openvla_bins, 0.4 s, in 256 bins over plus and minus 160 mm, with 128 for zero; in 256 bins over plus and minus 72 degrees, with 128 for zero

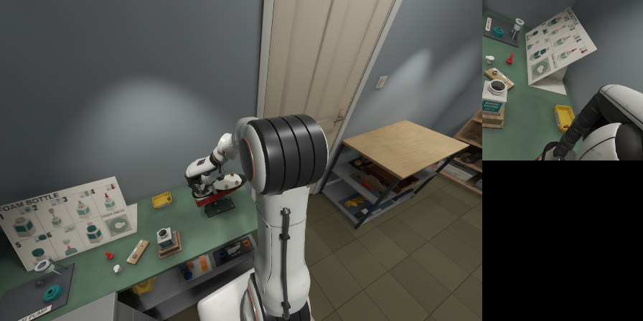R -189 142 795, -6 77 64, -99 -12 6, 0, tips 20 49 176, 23 80 178, 9 62 96, -14 58 85, -30 58 77. Base. Camera 835, 0 -76 -65

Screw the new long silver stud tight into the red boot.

128 127 128 125 161 151 0 129 129 128 128 128 128 128 129 125 127 129 126 128 129 126 128 128 128
